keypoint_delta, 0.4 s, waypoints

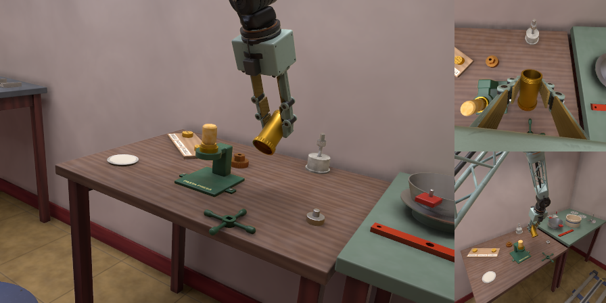R 144 240 989, 28 91 30, 75 -1 -67, 52. Camera 1198, 2 31 95, 100 -7 0

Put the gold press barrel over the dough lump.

R464483476482463546491465599
